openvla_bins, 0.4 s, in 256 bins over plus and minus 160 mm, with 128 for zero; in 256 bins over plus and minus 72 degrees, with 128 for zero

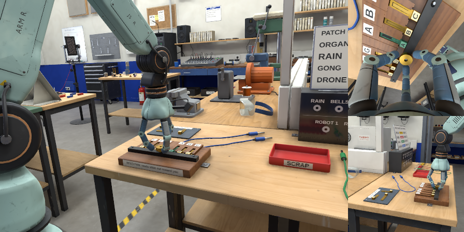R -40 88 764, 6 96 26, -55 25 -79, 36, tips 0 -26 147, 23 13 147, -23 13 147. Base. Camera 332, -6 -97 -25

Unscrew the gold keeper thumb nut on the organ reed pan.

128 129 128 128 127 128 60 128 130 128 126 127 128 129 127 128 128 128 128
